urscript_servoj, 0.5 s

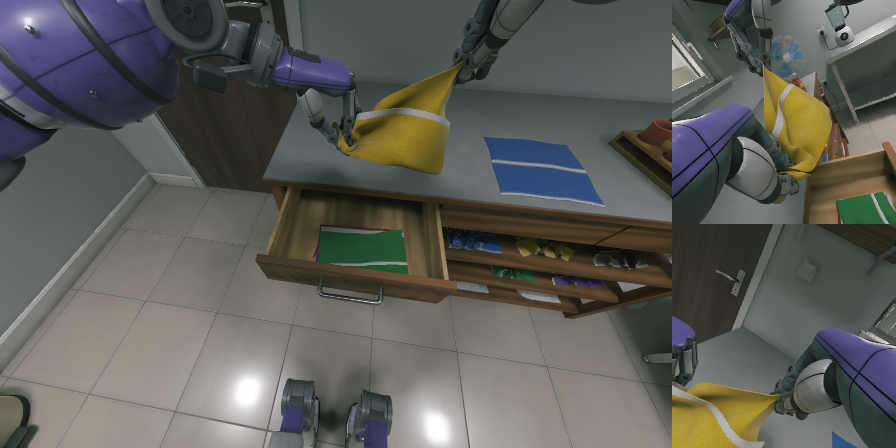R joints 129 53 -68 128 66 -80 68, 504 -100 1107, 24 19 -95, 95 16 27, 0, tips 12 44 125, 22 50 125, 3 52 127, -13 47 122. L joints 109 52 -68 111 105 -51 -15, 490 41 1005, 3 -32 -95, -34 89 -31, 0, tips 16 -38 125, 22 -51 126, 3 -46 125, -13 -47 121. Torso joints 359. Base. Head 8 56. Camera 177 10 1226, 55 8 -83, 14 -99 0
servoj([2.2497, 0.9329, -1.1904, 2.2330, 1.1522, -1.3952, 1.1809]) # right
rq_move(255) # right
set_thumb([0.012, 0.044, 0.125]) # right
set_index([0.022, 0.050, 0.125]) # right
set_middle([0.003, 0.052, 0.127]) # right
set_ring([-0.013, 0.047, 0.122]) # right
servoj([1.9084, 0.9061, -1.1939, 1.9429, 1.8285, -0.8900, -0.2548]) # left
rq_move(255) # left
set_thumb([0.016, -0.038, 0.125]) # left
set_index([0.022, -0.051, 0.126]) # left
set_middle([0.003, -0.046, 0.125]) # left
set_ring([-0.013, -0.047, 0.121]) # left
set_torso([0.359])
set_base([0.000, 0.000, 0.0000])
set_head([0.1402, 0.9776])

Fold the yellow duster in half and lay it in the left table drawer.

servoj([2.2519, 0.9328, -1.1896, 2.2336, 1.1501, -1.3984, 1.1798]) # right
set_thumb([0.020, 0.080, 0.107]) # right
set_index([0.018, 0.028, 0.115]) # right
set_middle([0.005, 0.038, 0.120]) # right
servoj([1.9046, 0.9097, -1.1935, 1.9451, 1.8274, -0.8880, -0.2563]) # left
rq_move(254) # left
set_thumb([0.019, -0.072, 0.108]) # left
set_index([0.019, -0.029, 0.116]) # left
set_middle([0.005, -0.039, 0.120]) # left
set_ring([-0.013, -0.047, 0.122]) # left
set_head([0.1391, 0.9757])
